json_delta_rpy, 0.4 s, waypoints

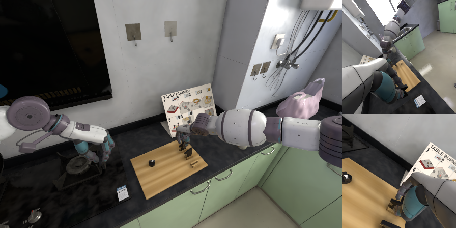R 760 -21 878, -1 0 -100, 83 56 -1, 18, tips 22 39 153, 30 78 154, 6 77 154. L 467 291 1096, 0 0 -100, -46 89 0, 3, tips 21 -44 153, 30 -68 155, 5 -69 154. Base. Head 4 36. Camera 139 7 1547, 81 6 -59, 7 -100 0

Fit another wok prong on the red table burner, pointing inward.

{"right": {"position": {"x": 0.1, "y": -1.0, "z": -4.0}, "rotation": {"roll": 0.1, "pitch": -0.2, "yaw": 0.0}, "grip": 0.06, "thumb": {"thumb_x": 0.0, "thumb_y": 4.9, "thumb_z": 0.5}, "index": {"index_x": 0.0, "index_y": -7.2, "index_z": 0.4}, "middle": {"middle_x": 0.0, "middle_y": -7.5, "middle_z": 0.6}}, "left": {"position": {"x": -0.3, "y": -0.3, "z": 0.8}, "grip": 0.00, "thumb": {"thumb_x": 0.9, "thumb_y": -10.8, "thumb_z": -3.6}, "index": {"index_x": -0.5, "index_y": 8.1, "index_z": -2.9}, "middle": {"middle_x": 0.3, "middle_y": 3.7, "middle_z": -1.8}}, "base": {"forward": 0.0, "left": 0.1, "turn_left": 0.0}}
